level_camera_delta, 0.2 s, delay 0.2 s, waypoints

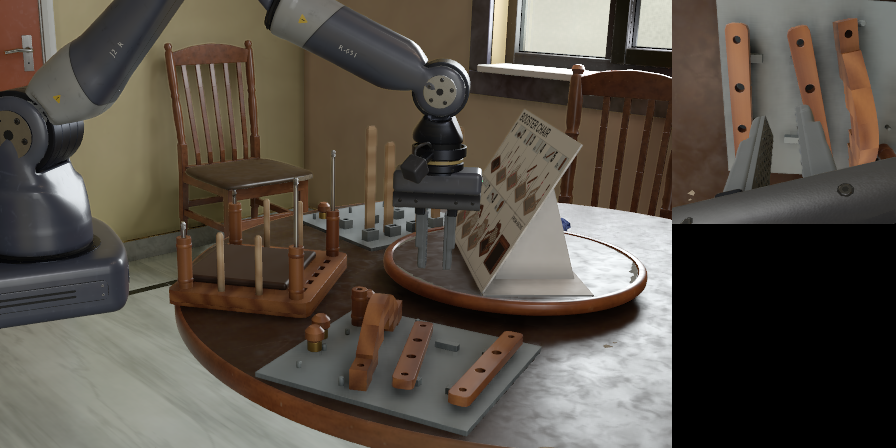R 133 347 1072, 0 100 0, -98 0 18, 22. Base. Camera 535, 0 27 96, 100 -1 0

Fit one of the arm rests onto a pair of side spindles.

R500500500500500500500 B500485509
